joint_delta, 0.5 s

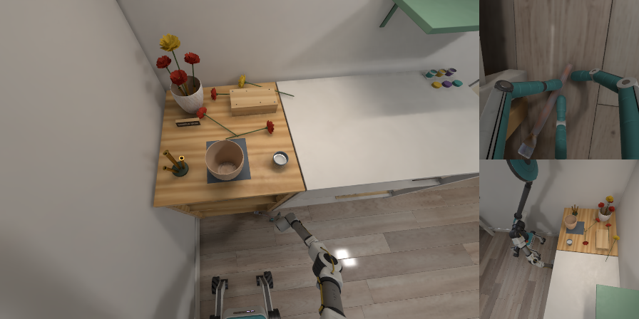R joints 61 32 -71 44 -134 34 55, 612 -317 21, 20 -10 -97, -87 43 -23, 23, tips 0 -1 196, 22 14 199, -21 16 199. Torso joints 10. Base. Camera 527 -11 1432, 42 -3 -91, -8 -100 0

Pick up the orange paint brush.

R503496499490537504444515t500479503i500499500m498497500 B500500500
